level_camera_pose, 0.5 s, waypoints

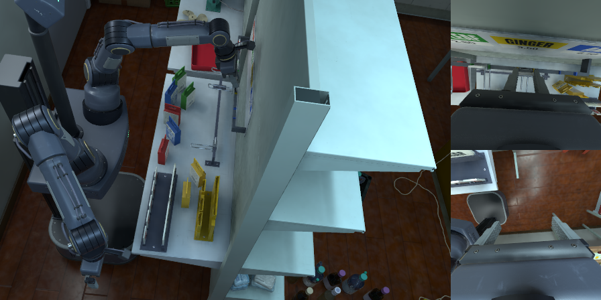R -209 1213 361, 0 100 0, -7 0 -100, 110. L 181 1087 1008, 38 92 -2, -6 0 -100, 31. Base. Camera 1436, 11 83 54, 99 -13 0
R448803340500600500493500400110 L545772502538592498494500400031 B500500500

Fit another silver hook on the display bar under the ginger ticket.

L547773502538592498494500400026 B500501500
